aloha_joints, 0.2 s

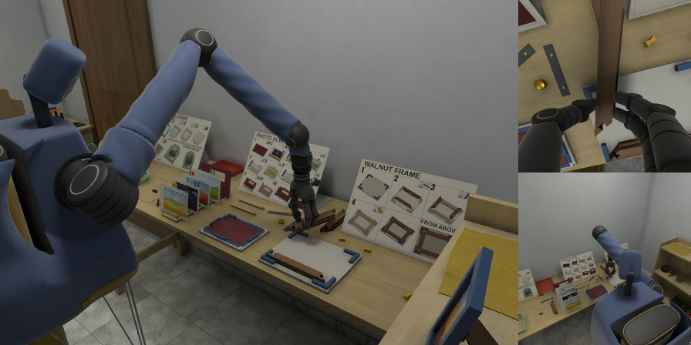R joints 126 -18 146 108 39 20 -68, 750 -330 86, 1 -2 -100, -25 -97 1, 24, tips 0 -23 176, 15 23 178, -15 23 177. Torso joints 641. Base. Camera -283 -1125 874, 65 64 -41, 69 -73 -4
[2.192, -0.317, 2.555, 1.891, 0.674, 0.341, -1.189, 0.16, 0.000, -0.023, 0.176, 0.015, 0.023, 0.178, -0.015, 0.023, 0.177, 0.641, 0.000, 0.000, 0.000]

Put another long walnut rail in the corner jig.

[2.197, -0.322, 2.555, 1.911, 0.657, 0.343, -1.038, 0.06, 0.000, -0.002, 0.168, 0.015, 0.005, 0.172, -0.015, 0.006, 0.171, 0.641, 0.000, 0.000, -0.001]
